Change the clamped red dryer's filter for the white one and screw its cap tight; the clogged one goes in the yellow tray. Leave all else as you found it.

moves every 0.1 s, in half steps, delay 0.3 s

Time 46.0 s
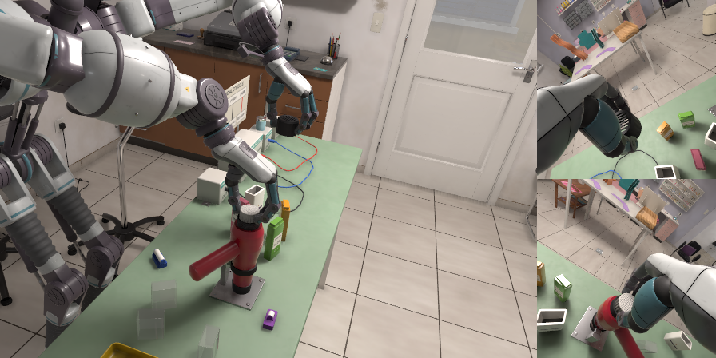C529 R505628443500600499596499472033t521531653i530585655m505584654e395533382 L524605515500600500405500531049t521477653i530408654m506407655e484535638

Rt502522494i499485496m501493498
R500504500t501507499i500495499m500498500
R500500500t500499500i500501500m500501500
hold
Ri500501500m500501500
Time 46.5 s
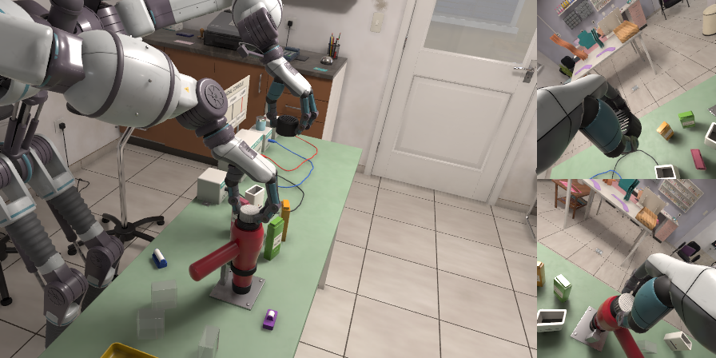C529 R505628442501600499596499472033t522530653i530585655m506583654e395533382 L524605515500600500405500531049t523477653i529408655m506407655e484535638

Rt500500499i500501500m500501500
R500496500t500498500i500503500m500504500
R500472500t500494500i500507500m500508501
R499446494t500491500i500509500m500512501
R486426478t500493500m500508501
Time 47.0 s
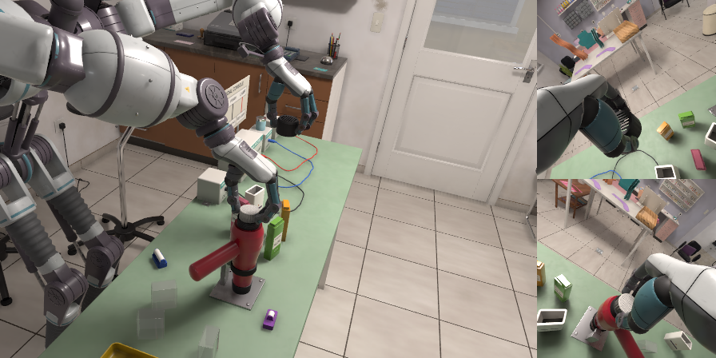C529 R505628443500600499596500472038t522528653i530587655m505585654e395533382 L524605515500600500405500531049t523477653i529408655m506407655e484535638

R469424454e429488481
R449442426500502500500t500499500e403512466
R437466403e388532461 L497500492500498500500
R430482393e380544462 L491502470502482499500t501470493m501511497
R430484393501502502500e381552468 L485506446502464499500
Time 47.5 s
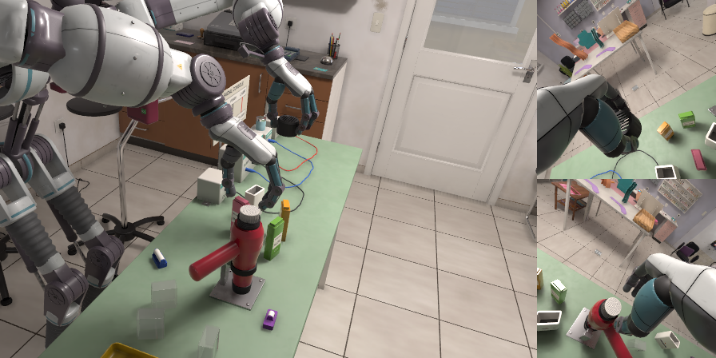C529 R501613436500600499596500472057t521519653i530597655m505596655e380530378 L524605515500600500405500531049t523477653i529408655m506407655e484534638

R435484397e391554476 L479506417502448499500e539480367
R438486402e401558482 L472510399502436499500e540484334
R442484407500502500500 L470510391502430499500e529480309
R440484408 L469510390502428499500e516484306
R437486407498502501500 L468510388502426499500e503496305
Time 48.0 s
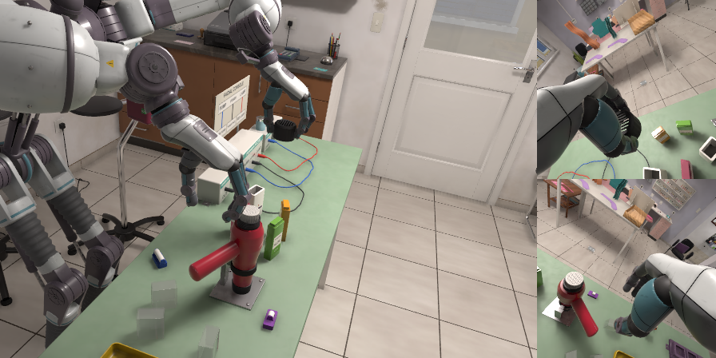C529 R483607408500600500596500471057t521519653i530597655m505596655e350544369 L521606503500600499400500502049t522477653i529408655m506407655e491531613

R439482406498502501500 L467510384502422499500e491512301
R443484413 L465512380503420501500e479524303
R455488429 L465512376503418501500e466538306
R470492453 L465512376502418499500
R486500478 L467520384502420499500e446558331
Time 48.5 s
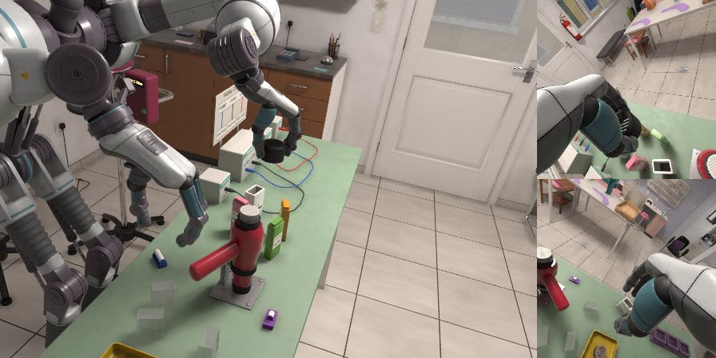C529 R468603384500600500595499469057t521519653i530597655m505596655e329562368 L514609474500600499421499439049t522477653i529408655m506407655e493532564

R497498495 L473528404502426499500e438542355
L482548441502436499500e450536397
L492554472500450500500e468528437
L496562493500464500500e473508458
Re498502501 L500546500499474498500e464470466
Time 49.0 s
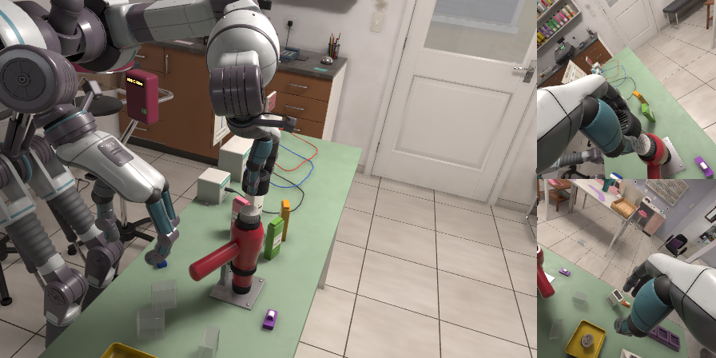C529 R462602374500600500595500469057t521519653i530597655m505596655e325566368 L506614444500600501481501402049t522477653i529408655m506407655e480543524

L502520499499486498500e471466480
L502500499e487482491
hold
hold
hold
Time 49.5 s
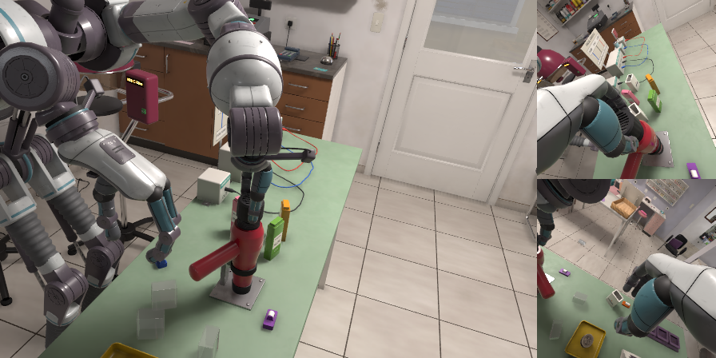C529 R462602375500600499595500469057t521519653i530597655m505596655e325566368 L506625442500600501507501400049t522477653i529408655m506407655e474541516

hold
L498500501
hold
hold
hold
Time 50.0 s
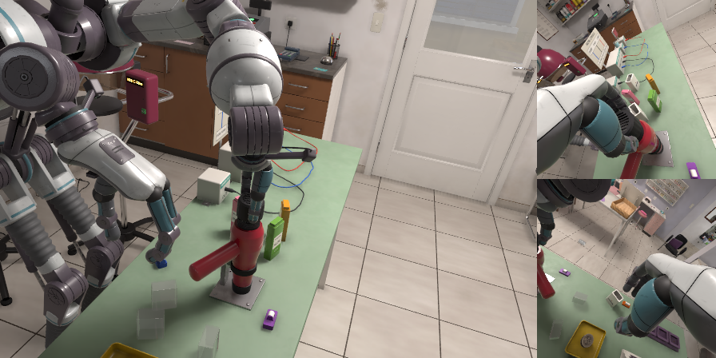C529 R463602375500600499595500469057t521519653i530597655m505596655e325566368 L506625443500600501507501400049t522477653i529408655m506407655e474541516

hold
L500502500
L500506500
L500508500
L500508500
L500508500
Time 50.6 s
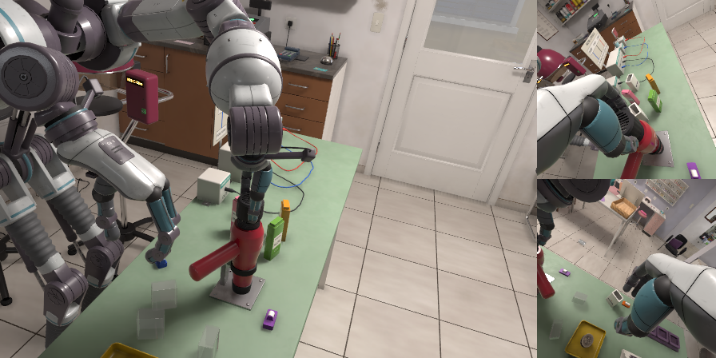C529 R462601375500600499595500469057t521519653i530597655m505596655e325566368 L506626443500600501507501400049t522477653i529408655m506407655e474541516

L500508500
L500506500
hold
hold
hold
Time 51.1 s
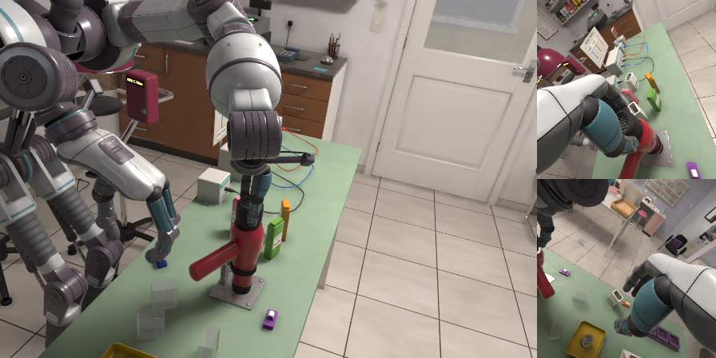C529 R462601375500600499595500469057t521519653i530597655m505596655e325566368 L506628443500600501507501400049t522477653i529408655m506407655e474542516

hold
Lt500470493i500518496
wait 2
L500504500
L498508501
L498512501e501498497
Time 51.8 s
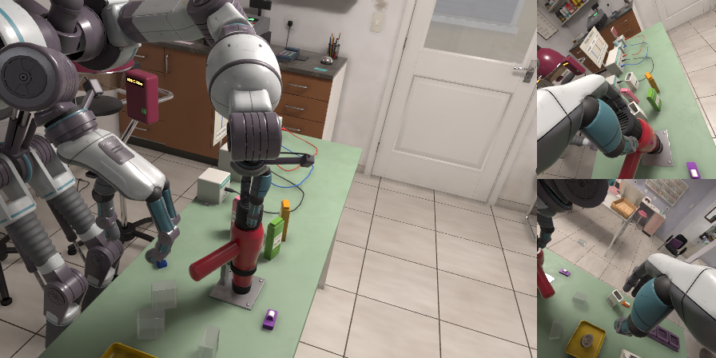C529 R462602375500600499595500469057t521519653i530597655m505596655e325566368 L506628443500600501507501400049t520477653i530408655m506407655e474542516

L500512500
hold
L498504501498504501500t503470493
Re500500500 L498504501498530501500e516504518
L497504499501560502500e531512535
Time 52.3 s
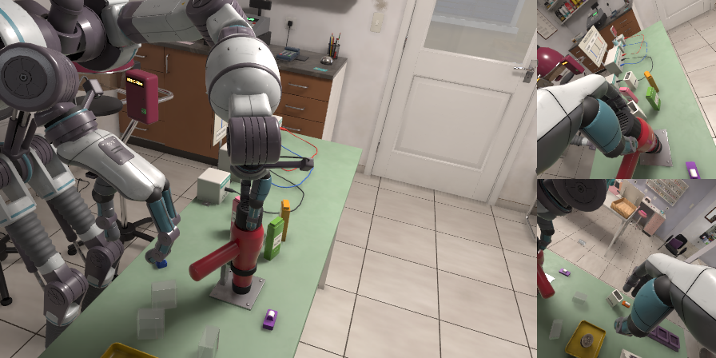C529 R462601375500600499595500469057t521519653i530597655m505596655e325566368 L506630443500600501507501400049t520477653i530409655m506407655e474543515

Re500500500 L497506499501584502500e548528555
L497506499500598500500e561546575
Re500500500 L496504500498604501500e567562588
L496504500497606499500e563556593
L496504500497606499500
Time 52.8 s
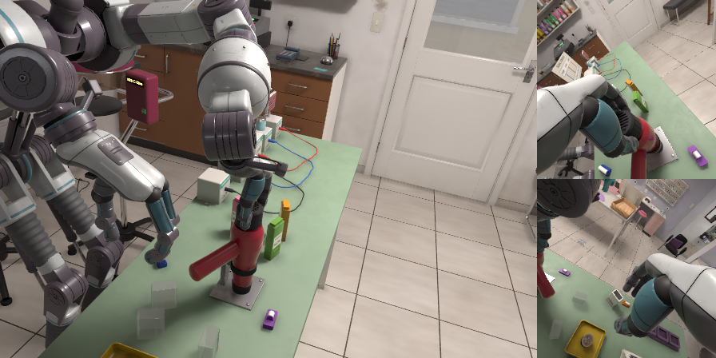C529 R462601375500600500595500469057t521519653i530597655m505596655e324565369 L506630442500600501453501412049t522478653i530409655m506407655e483548526

L496502500498606501500
L495502503498606501500e540498605
L495502503498606501500
L496502505498606501500e532502612
L496502505497604502500
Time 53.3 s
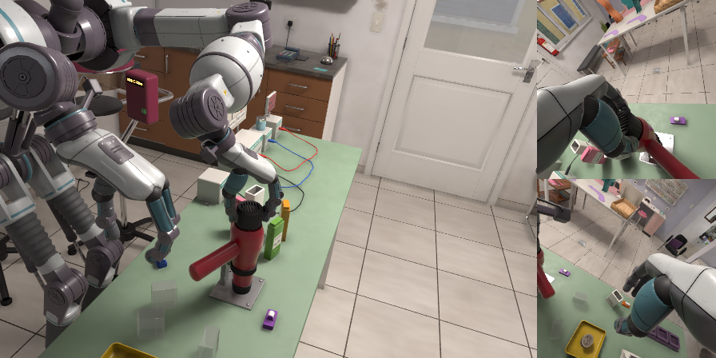C529 R462601375500600500595500469057t521519653i530597655m505596655e325566368 L505630441501600501401501488049t522477653i530408655m506407655e495553550

L497502507497600502500e521514598
L497502507497596502500
L499500506497586502500e511518571
L500500507498576504500
L501500506499570503500
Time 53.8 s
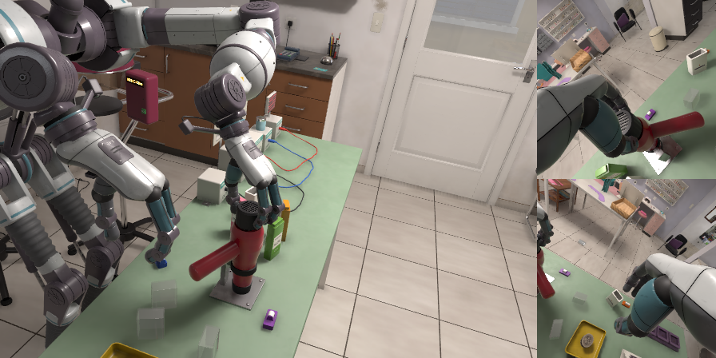C529 R462601375500600499595500469057t521519653i530597655m505596655e325566368 L504630442501600501431500572049t522477653i530408655m506407655e500555574

L500500504499566503500
L502500503499564503500e504534514
L502500503499564503500
L502500503498566501500e504582491
L502500503500570500500e500620477
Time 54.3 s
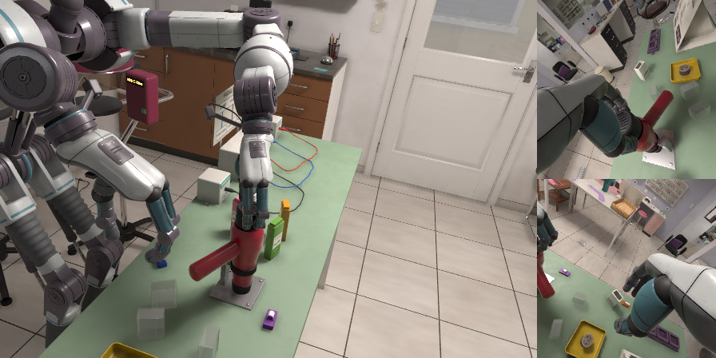C529 R462601375500600499595500469057t521519653i530597655m505596655e325566368 L504630443501600500487500599049t522477653i530408655m506406655e501561582

L503500505501574502500e492616458
L505500504501580502500
L504500502501588502500
L504500502500590500500
L504498500502584499500e480496404
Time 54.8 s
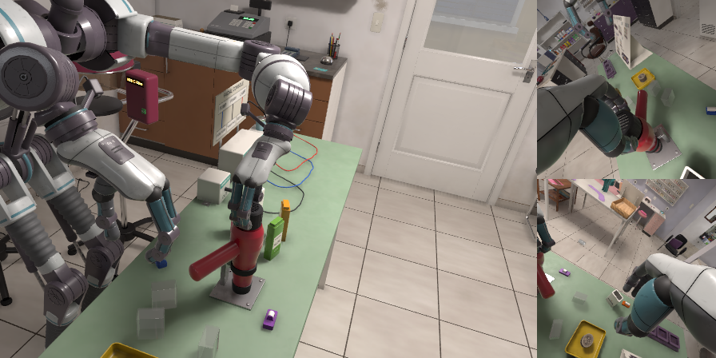C529 R463601375500600499595500469057t521519653i530597655m505596655e325566368 L504630443500600499550501587049t522476653i530407655m506406655e501585574

L503498501503566501500
L503498501503536501500
hold
hold
Lt502475495i499516497m501511498
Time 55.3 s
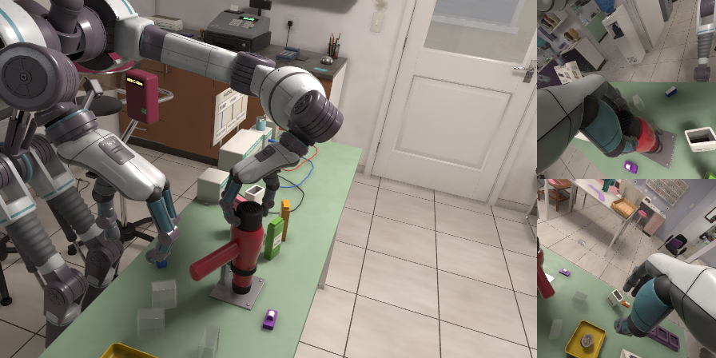C529 R463602375500600499595500469057t521519653i530597655m505596655e325566368 L504630444499600499591501541049t521476653i530407655m506406655e497587555

L500498500500502500500t501490498i500507499m500505499
Lt500501500i500499500m500500499
L500498500500502500500m500499500
Li500499500
L500500500500498500500t499500500m500499500
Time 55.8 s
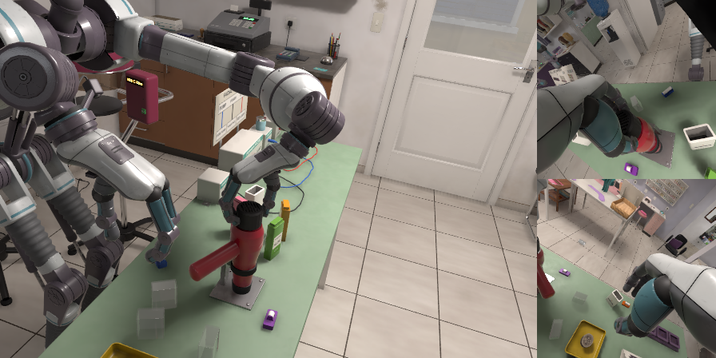C529 R462602375500600499595500469057t521519653i530597655m505596655e325566368 L504630444499600500592501539051t522478653i530407655m506406655e497586554

L500500500502472499500t500502500i500498500m500498500e510498531
L500500500502442499500t500506500i500494500m500494500
L498500501500418500500t500509500i500490500m500492500e521498593
L497500502497406499500t500506500m500495499e521478602
L496498500497410499500i500497499m500499499e518460593
L496500500496420500500i500501500
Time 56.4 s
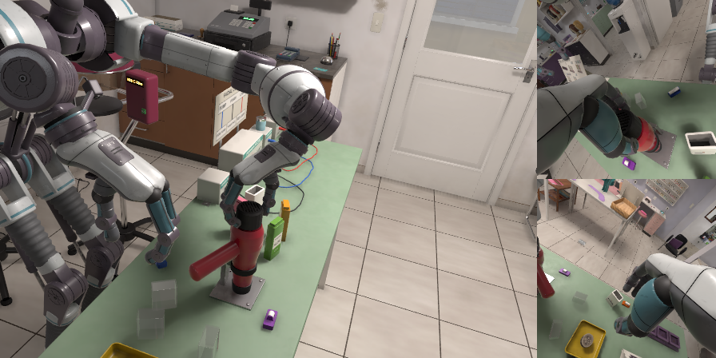C529 R462602375500600500595500469057t521519653i530597655m505596655e325566368 L505630443500600501578499563061t521482653i530402655m506400655e499586565

L496500498496424500500
L498500497497428499500e504450540
L498500497498432501500e502468522
L496500498498432501500e500516512
L499502498499428498500e499538498
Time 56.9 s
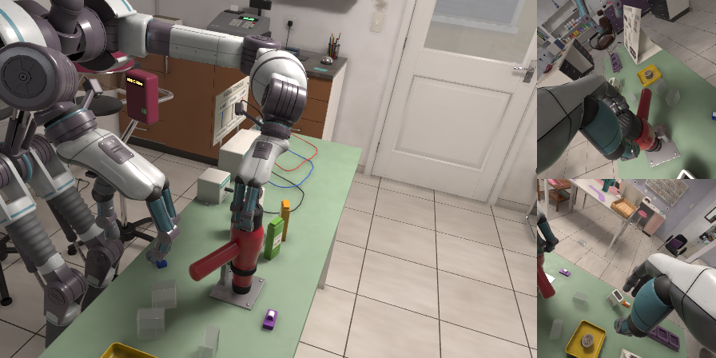C529 R462601375500600499595500469057t521519653i530597655m505596655e325566368 L504630443500600501512499599069t521487653i530397655m506398654e502574582

L501500497499424498500
L500500496501420497500
L500502496501412497500
L500500496501406497500e492488427
L500500496503400498500
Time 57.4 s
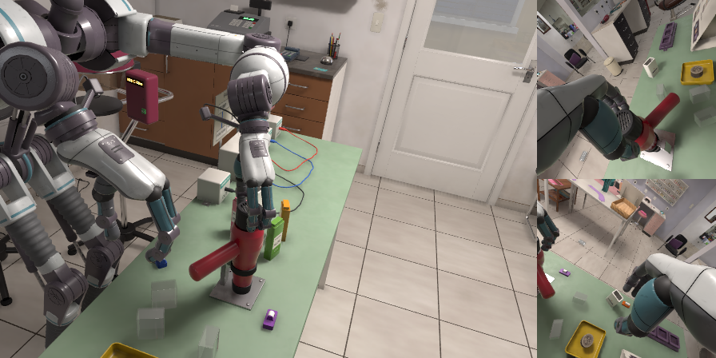C529 R463601375500600499595500469057t521519653i530597655m505596655e325566368 L504630443499600500449500586069t521487653i530397655m506398654e502577580

L502500496503396498500e481492394
L502502496503394498500e474496391
L501502497505394497500e467462384
L499500498505394497500e460418383
L502498499505394497500e453408388
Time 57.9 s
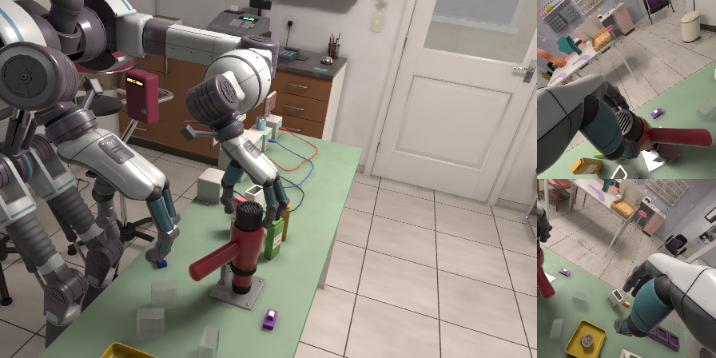C529 R462602375500600499595500469057t521519653i530597655m505596655e325566368 L505630442499600498401499515069t521487653i530397655m506398654e499576558

L504494500503394498500e455454401
L503498501504394500500e454476411
L502502503506394501500e451466418
L504496502504402500500e451452429
L501496502502426499500e466468453
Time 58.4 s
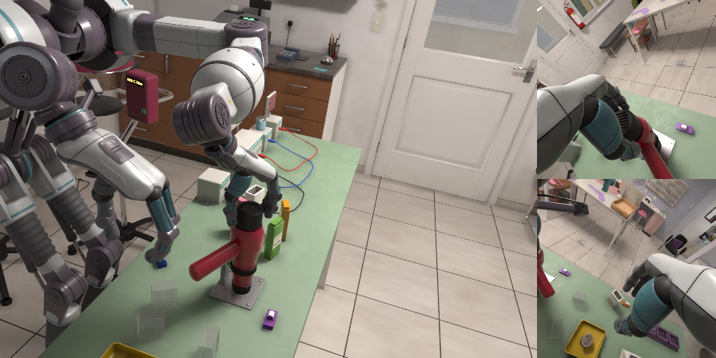C529 R462602375500600499595500469057t521519653i530597655m505596655e325566368 L505630442500600498432499427069t521487653i530397655m506398654e489562533

L500496500502452499500e476482470
L498500501501466502500e473462468
L498500501502468503500e447416453
Re500500500 L500498500500476500500e448420459
L502494499
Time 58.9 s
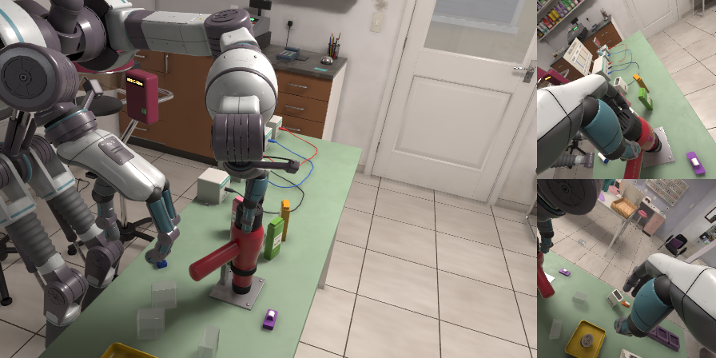C529 R462602375500600499595500469057t521519653i530597655m505596655e325566368 L505630442500600500493500400069t521487653i530397655m506398654e480553520

L501498502500498500500
hold
L503500501
hold
Lt500497500i500502499m500502500
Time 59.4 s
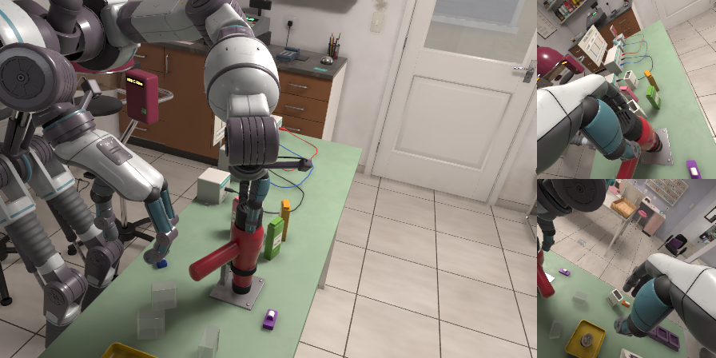C529 R462601375500600499595500469057t521519653i530597655m505596655e325566368 L505630442500600500507500400069t521487653i530397655m506398654e474543515

Lt500494500i500505499m500505500
L500500500500502500500t500491500i500508500m500509500
Lt500489500i500510500m500510500e508508505
L501502502500502500500t500489500i500511500m500511500
L501502502500502500500t500499500i500501500m500500499
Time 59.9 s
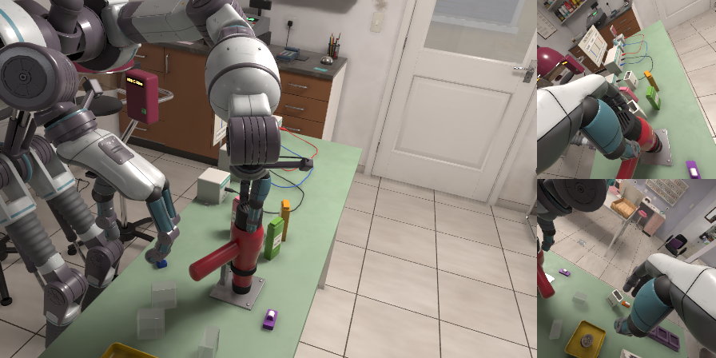C529 R462601375500600499595500469057t521519653i530597655m505596655e325566368 L506630442500600500506500400062t521483653i530401654m506401654e474543515

L500502500500502500500t501488498i500506499m500502499e508508505
Re500502500 L501502497500504500500t502476495i499512497m500505498e509516506
L502502499500510500500t502472494i499516497m500508498e514518510
Re500500500 L500502500500530500500m501509498e520518521
L498502501500554500500t502472493i500520496m501512497e533528534
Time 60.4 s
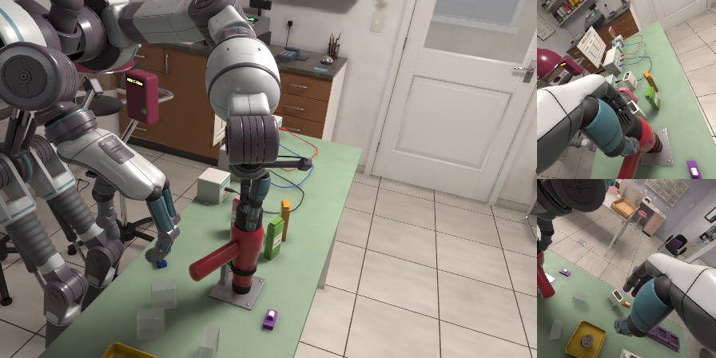C529 R462602375500600499595500469057t521519653i530597655m505596655e325566368 L506630443500600500504500400051t522478653i530407654m506406654e476546517

L499502498500580500500e546540554
L497502499500598500500e555554569
L497502499498604501500e555550577
L497502499497604499500e548518584
L497502499497606499500
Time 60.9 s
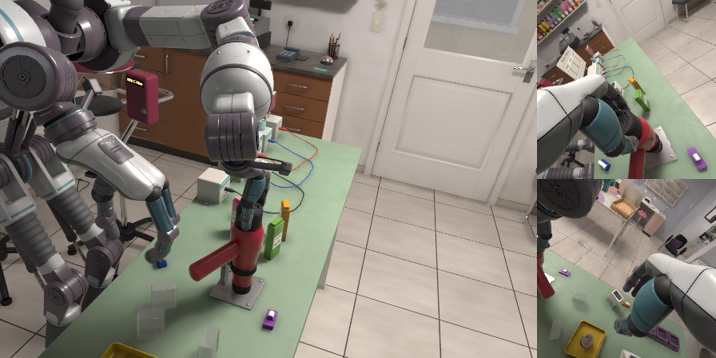C529 R462601375500600499595500469057t521519653i530597655m505596655e325566368 L505630442500600501459501409049t522476653i530407654m505407654e485554528

L497502499497606499500
L496502500498606501500
L497502502498606501500
L497502502498606501500
L498502504498604501500e526512606
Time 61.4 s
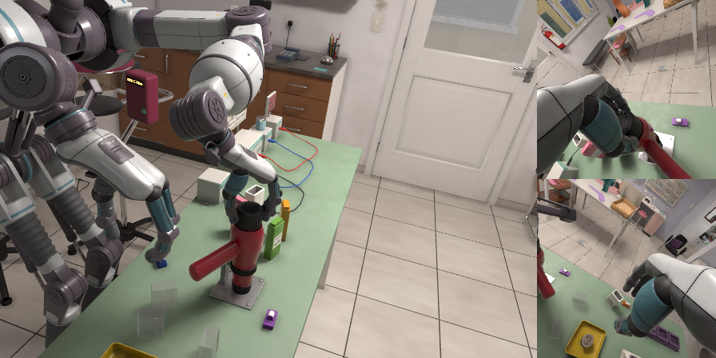C529 R462601375500600499595500469057t521519653i530597655m505596655e325566368 L505630442501600501402501480049t522477653i530408654m505407654e495554550

L498502504497600502500e520514596
L498502504497594502500
L498500504497586502500e511520566
L500500504498576504500
L500500504498570504500
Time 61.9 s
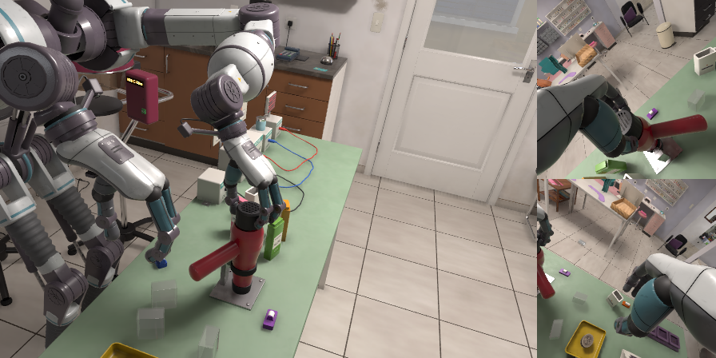C529 R462601375500600499595500469057t521519653i530597655m505596655e325566368 L504630442501600501426500567049t522477653i530408654m505407654e500556574

L500500504499566503500e504524521
L500500504498564501500
L501500502498564501500t500471494m501511498
L501500502499566503500e503588489
L501500502501570502500e497620473
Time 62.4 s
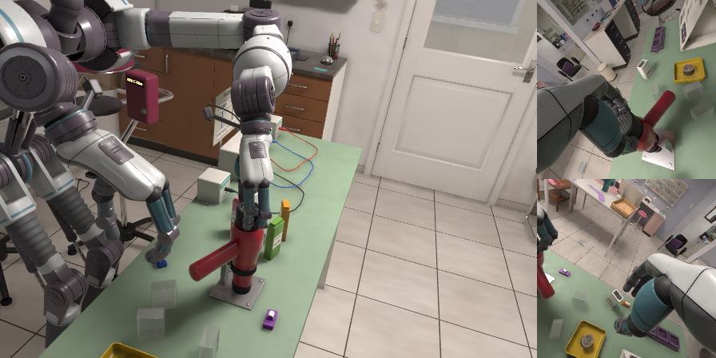C529 R462601375500600499595500469057t521519653i530597655m505596655e325566368 L504630443501600500483500598049t522477653i530408654m505407654e502562582

L502502503501574502500e491610456
L502502503501582502500
L504502502501590502500
L503502501501590502500
L503502501501582502500e481496406
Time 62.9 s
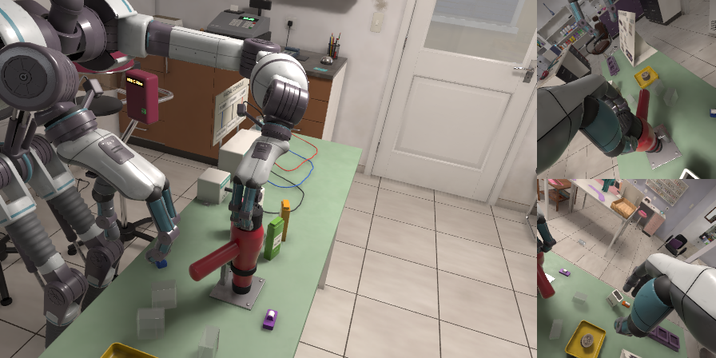C529 R463601375500600499595500469057t521519653i530597655m505596655e325566368 L504630443501600499544500590049t521476653i531407654m506406655e501586574

L503502501503564501500
L500502500503534501500t503471493
hold
hold
hold
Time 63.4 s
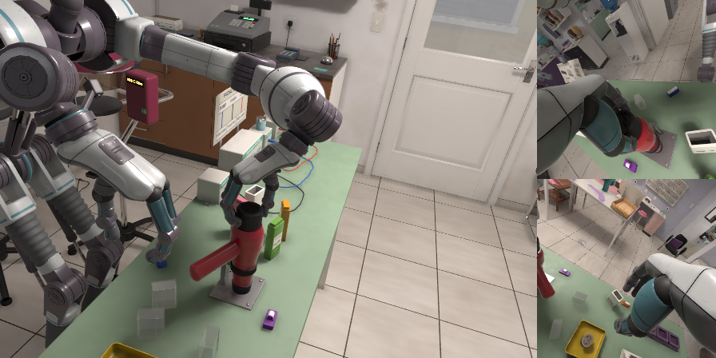C529 R462602375500600499595500469057t521519653i530597655m505596655e325566368 L504630444500600499591501541049t520476653i531408654m506406655e497587555

L500502500t502484497i499511498m500507498
L500502500500502500500t500499500i500501500m500501500
Lt500501500i500499500m500499500
L500502500500502500500
Lt500500499i500499500m500499500
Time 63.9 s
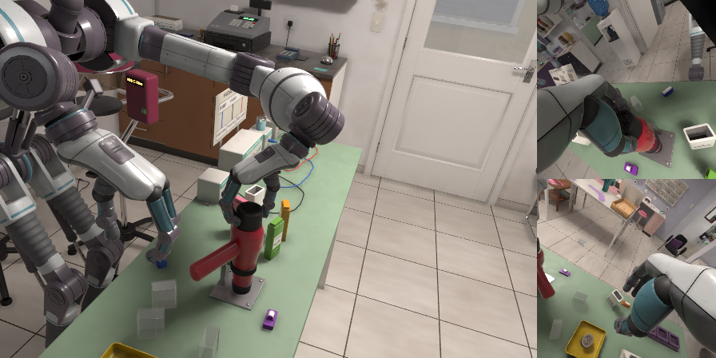C529 R462601375500600499595500469057t521519653i530597655m505596655e325566368 L504630444500600500592501540050t520477653i530407654m505406655e497586554

L500502500500496500500t500501500i500499500m500499500
L500500500500470500500t500504500i500496500m500495500
L500500500500440500500t500508500i500491500m501491500e518502567
L498498501500420500500t501508500m500493500
L497496502498412501500t501505500i499496500m500497500e521474598
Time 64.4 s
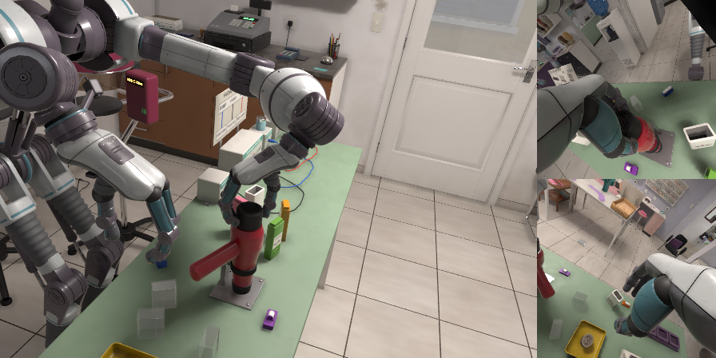C529 R462602375500600499595500469057t521519653i530597655m505596655e325566368 L504631443500600500589500546056t520480653i531404655m505403655e497587557

L496498500498414501500t501501500
L497498499497420499500m500501500
L498500497497426499500e508458554
L498500497497428499500
L498498497497430499500e503470527
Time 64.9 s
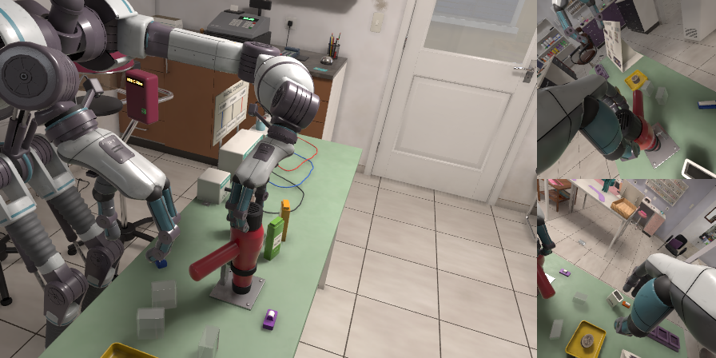C529 R462601375500600499595500469057t521519653i530597655m505596655e325566368 L504631443500600501534499594069t521487653i530397655m506397655e501581577

L496500498497432499500e500516514
L499500498497430499500e498536501
L501502497499426498500
L501500497501422497500
L500498496501416497500
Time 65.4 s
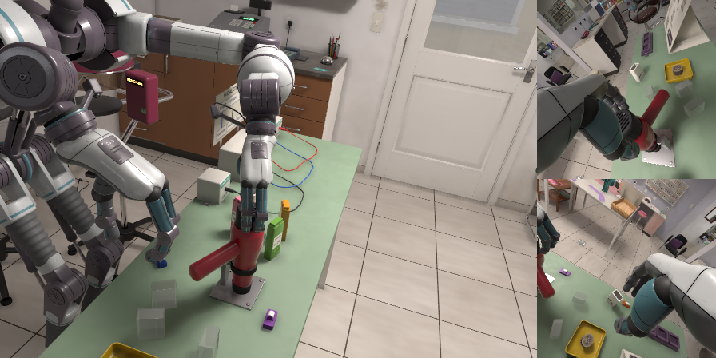C529 R462601375500600499595500469057t521519653i530597655m505596655e325566368 L504631443499600500470500596069t521487653i530398655m506398655e502578583

L500500496501408497500e493492432
L501500494502400499500
L501500494503394498500e481494394
L501502494503390498500e475496384
L502500496505390497500e469462383
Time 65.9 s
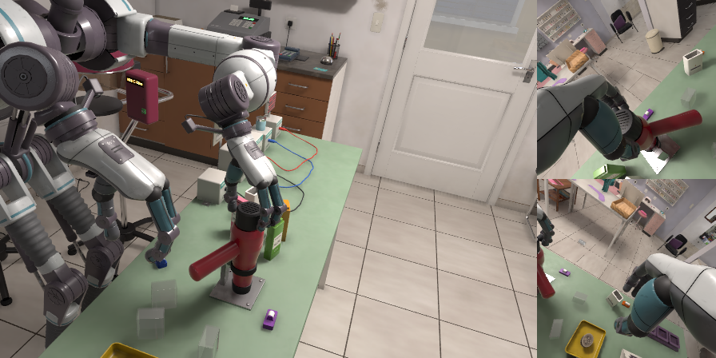C529 R462601375500600499595500469057t521519653i530597655m505596655e325566368 L504631442499600499411499545069t521487653i530398655m506398655e501578570

L502500499505390497500e462420382
L502494499505388497500e454404385
L503496501506388499500e451448396
L503496501504390500500e451462406
L503498501504396500500e450454416
